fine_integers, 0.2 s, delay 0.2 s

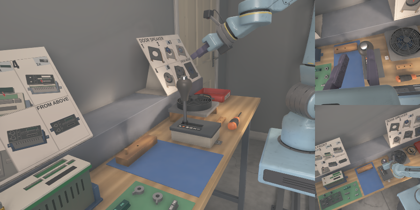R 388 223 304, 83 -1 -56, -2 -100 0, 39. Base. Camera 119 919 379, 52 -80 -31, -85 -52 -7
38811,22280,30378,27681,-226,14741,3878,0,0,0

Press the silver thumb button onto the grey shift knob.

38473,22280,30898,27673,-260,14720,3878,-4,9,0
